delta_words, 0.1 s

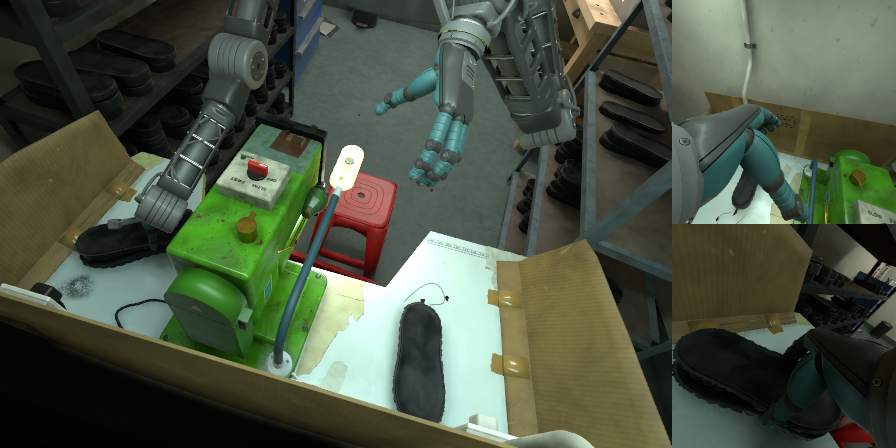R -358 748 502, -21 98 -6, -37 -2 93, 87, tips 15 -4 125, 21 97 126, 4 99 126, -13 100 122. L 124 315 384, -55 82 -16, -29 0 96, 96, tips 15 21 118, 21 -115 119, 4 -116 120, -13 -116 117. Camera 796, 10 80 59, 99 -12 0

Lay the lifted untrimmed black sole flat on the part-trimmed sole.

R up 2 away 1 tipaway 0 close 15t500541499i499481502m501486500r501492501 L right 0t500500500i500499499m500500500r500500500
